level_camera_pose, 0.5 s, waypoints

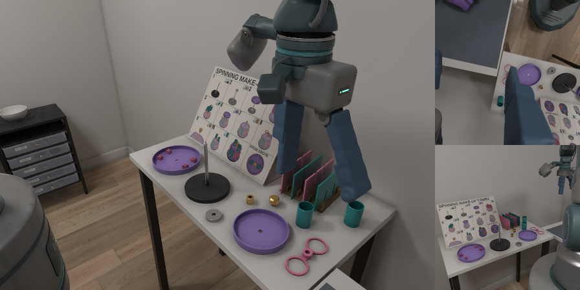R 97 233 354, 0 100 0, -57 0 82, 90. Base. Camera 1370, -1 49 87, 100 2 0
R524558338500600500443500582090 B500500500

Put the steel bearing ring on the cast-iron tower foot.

B599505501
